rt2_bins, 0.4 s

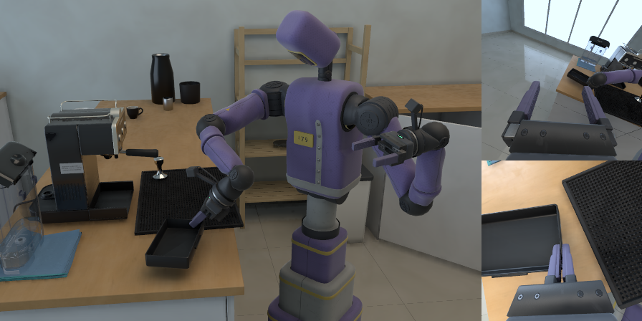R 425 -135 61, 36 -58 -73, -85 -53 0, 2. L 276 252 293, 86 -49 -11, -48 -87 14, 68. Camera 1179 636 635, -72 -59 -35, -63 78 -1

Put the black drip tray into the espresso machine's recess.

0 120 116 128 129 128 133 255 128 128 128 128 128 128 0
